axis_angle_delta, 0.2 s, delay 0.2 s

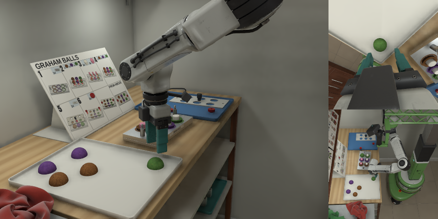R 487 226 70, 0 0 -100, 76 -65 0, 64. Base. Camera 128 958 448, 39 -86 -32, -91 -41 -1

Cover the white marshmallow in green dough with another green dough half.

position: -0.2 0.5 -0.7; rotation: 0.97 0.20 0.10 0.2
base: 0.0 0.0 0.0
